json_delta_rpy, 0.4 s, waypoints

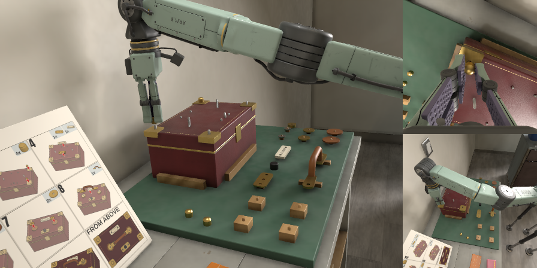R 857 185 983, 0 0 -100, 41 -91 0, 13. Camera 333 851 1223, 48 -81 -34, -87 -48 -8

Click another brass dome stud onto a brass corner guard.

{"arm": {"position": {"x": 0.1, "y": 0.4, "z": -4.4}, "rotation": {"roll": 0.0, "pitch": 0.0, "yaw": -0.1}, "grip": 0.00}}
